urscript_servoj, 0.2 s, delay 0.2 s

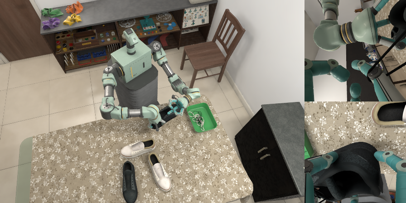R joints 105 38 -101 94 -98 96 -9, 518 -162 245, -5 20 -98, -83 -55 -7, 88, tips 0 -46 146, 42 25 147, -54 28 146. L joints 57 -2 -12 79 118 -94 0, 578 -97 403, -1 -100 -2, -28 2 -96, 9, tips 0 0 147, 16 -10 109, -17 -9 108. Torso joints 337. Base. Camera 994 -568 1564, -41 32 -85, 64 77 -1
servoj([1.8352, 0.6617, -1.7558, 1.6380, -1.7179, 1.6735, -0.1556]) # right
rq_move(98) # right
set_thumb([0.000, -0.046, 0.146]) # right
set_index([0.042, 0.025, 0.147]) # right
set_middle([-0.054, 0.028, 0.146]) # right
servoj([1.0018, -0.0300, -0.2158, 1.3727, 2.0675, -1.6372, 0.0058]) # left
rq_move(238) # left
set_thumb([0.000, 0.000, 0.147]) # left
set_index([0.016, -0.010, 0.109]) # left
set_middle([-0.017, -0.009, 0.108]) # left
set_torso([0.337])
set_base([0.000, 0.000, 0.0000])

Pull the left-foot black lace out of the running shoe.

servoj([1.8355, 0.6610, -1.7566, 1.6379, -1.7174, 1.6753, -0.1596]) # right
rq_move(124) # right
set_thumb([-0.001, -0.022, 0.140]) # right
set_index([0.017, 0.011, 0.141]) # right
set_middle([-0.017, 0.006, 0.138]) # right
servoj([1.0773, -0.0191, -0.2271, 1.2898, 2.1001, -1.6580, 0.0274]) # left
rq_move(235) # left
set_thumb([0.000, -0.003, 0.147]) # left
set_base([0.000, 0.000, 0.0001])
